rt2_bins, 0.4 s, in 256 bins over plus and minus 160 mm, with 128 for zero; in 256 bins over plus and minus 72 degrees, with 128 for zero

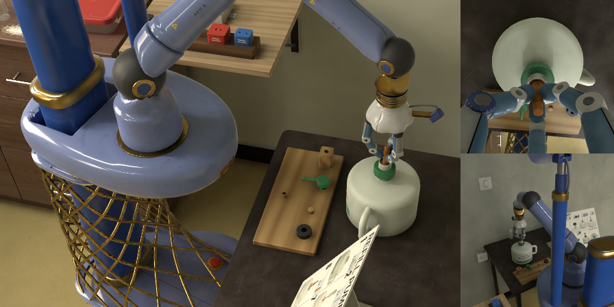R 543 173 187, 0 0 -100, -17 -99 0, 7, tips 0 -11 146, 10 6 147, -10 6 146. Base. Camera 932 -885 1328, -42 56 -71, 85 53 -9

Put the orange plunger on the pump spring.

0 128 128 128 128 128 130 235 128 121 131 138 132 133 117 133 133 128 128 128
